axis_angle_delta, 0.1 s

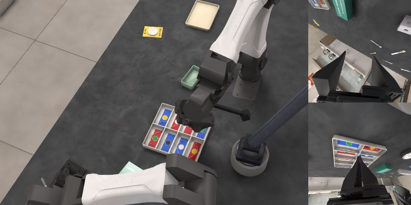R 155 -30 48, 37 16 -92, -43 90 -1, 3. L 368 260 112, 40 -61 -69, 39 79 -48, 75. Camera -13 708 1282, 21 -53 -82, -95 -31 -4

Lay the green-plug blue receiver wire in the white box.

right position: -0.2 -0.2 -0.3; rotation: -0.35 0.46 -0.81 0.5; gripper: 0.0
left position: 0.0 0.0 0.0
